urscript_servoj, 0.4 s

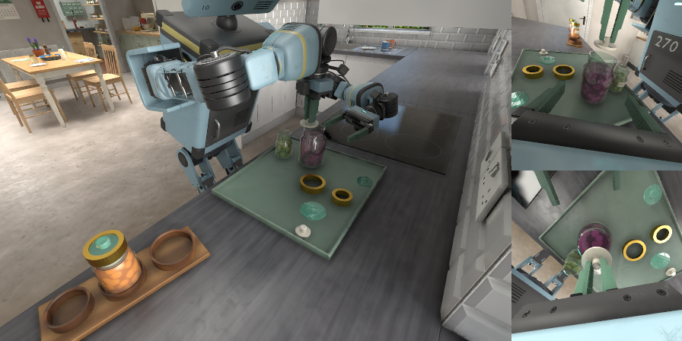R joints 119 15 -83 100 -79 97 22, 419 -9 1085, -1 1 -100, 90 -43 -1, 14. L joints 77 35 -57 77 -44 86 -83, 477 102 1011, -44 -86 -27, -89 45 1, 110. Torso joints 458. Base. Camera 742 -659 1381, -53 63 -57, 78 63 -2
servoj([2.0750, 0.2693, -1.4558, 1.7512, -1.3866, 1.6884, 0.3783]) # right
rq_move(222) # right
servoj([1.3511, 0.6191, -1.0019, 1.3443, -0.7702, 1.4988, -1.4524]) # left
rq_move(0) # left
set_torso([0.458])
set_base([0.000, 0.000, 0.0000])

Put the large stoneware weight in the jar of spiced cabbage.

servoj([2.0736, 0.2604, -1.4575, 1.7390, -1.3893, 1.6882, 0.3757]) # right
rq_move(232) # right
set_base([0.000, 0.000, 0.0001])
